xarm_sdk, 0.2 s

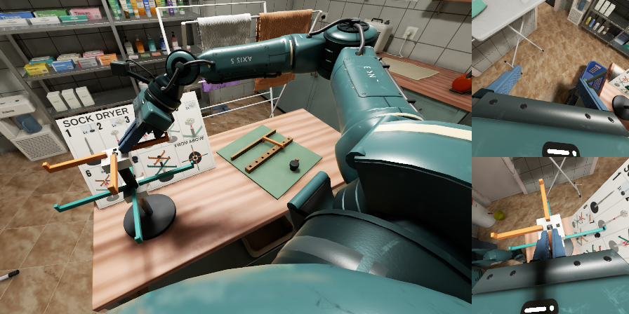R 491 -105 283, 25 71 -65, 95 -32 1, 8. L 375 445 328, 76 14 -63, 18 -98 0, 110. Base. Head -43 44. Camera 89 -57 555, 53 -50 -69, -69 -73 0
right.set_servo_cartesian([490.7, -104.8, 283.2, 179.3, -49.1, 71.8])
right.set_gripper_position(61)
left.set_servo_cartesian([374.9, 444.5, 327.7, -179.6, -50.6, 9.9])
left.set_gripper_position(850)
base.move(0.0, 0.0, 0.0)
head.move(-43.5, 43.5)

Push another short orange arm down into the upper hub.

right.set_servo_cartesian([490.7, -104.8, 275.2, 179.3, -49.2, 71.8])
right.set_gripper_position(1)
left.set_servo_cartesian([374.9, 444.5, 327.3, -179.6, -50.6, 9.9])
base.move(0.1, 0.0, 0.0)
